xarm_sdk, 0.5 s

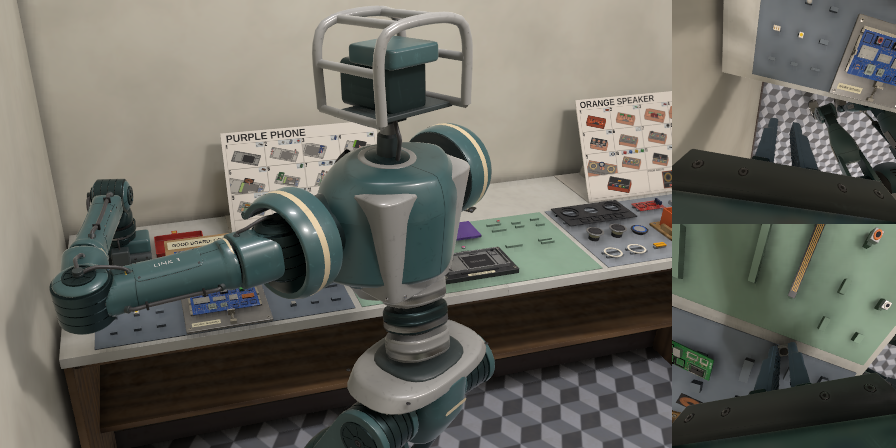R 299 -165 16, 0 0 -100, -100 -10 0, 13. L 398 332 156, -1 0 -100, -50 -87 0, 18. Base. Camera -716 888 953, 61 -63 -48, -71 -70 1
right.set_servo_cartesian([298.7, -165.2, 16.2, -179.9, 0.2, -84.5])
right.set_gripper_position(102)
left.set_servo_cartesian([398.3, 331.9, 156.2, 179.7, 0.5, -29.7])
left.set_gripper_position(141)
base.move(0.0, 0.0, 0.0)

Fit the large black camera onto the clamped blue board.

right.set_servo_cartesian([299.3, -164.5, 29.7, -179.9, 0.2, -85.0])
right.set_gripper_position(0)
base.move(0.2, 0.0, 0.0)
